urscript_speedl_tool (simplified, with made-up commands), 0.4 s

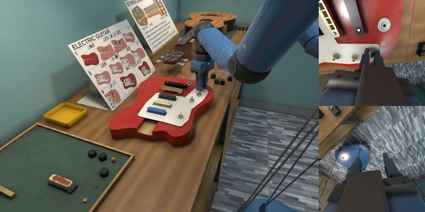R 478 414 962, 0 100 0, 75 0 67, 60. L 154 462 835, 0 100 1, 71 -1 70, 16. Base. Camera 529, -2 55 83, 100 4 0

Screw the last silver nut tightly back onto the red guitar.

right: speedl(in_tool([0.000, 0.000, 0.000, 0.00, 0.00, 0.00]), a=5)
right: rq_move(92)
left: speedl(in_tool([-0.001, 0.000, 0.000, -0.01, -0.02, 2.09]), a=5)
left: rq_move(255)
set_base([0.000, 0.000, 0.000])
